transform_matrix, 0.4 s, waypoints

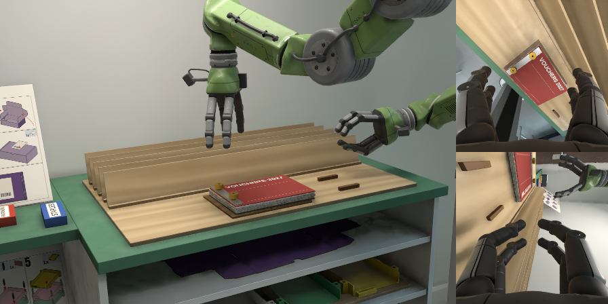R 445 -37 931, 26 94 -21, 1 22 98, 19, tips 18 -17 147, 18 17 147, -18 17 147, -18 -18 147. L 420 303 986, -1 0 -100, 79 -62 -1, 126, tips 19 74 147, 18 -74 146, -18 -74 146, -18 74 146. Base. Camera -649 799 1257, 88 -41 -25, -43 -90 -3
right matrix: -0.965 0.008 0.264 0.445 0.259 0.217 0.941 -0.037 -0.049 0.976 -0.212 0.931; gripper: 0.019; thumb: 0.018 -0.017 0.147; index: 0.018 0.017 0.147; middle: -0.018 0.017 0.147; ring: -0.018 -0.018 0.147
left matrix: 0.617 0.787 -0.007 0.420 0.787 -0.617 0.001 0.303 -0.004 -0.006 -1.000 0.986; gripper: 0.126; thumb: 0.019 0.074 0.147; index: 0.018 -0.074 0.146; middle: -0.018 -0.074 0.146; ring: -0.018 0.074 0.146
base: 0.000 0.000 0.000

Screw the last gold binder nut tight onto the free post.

done
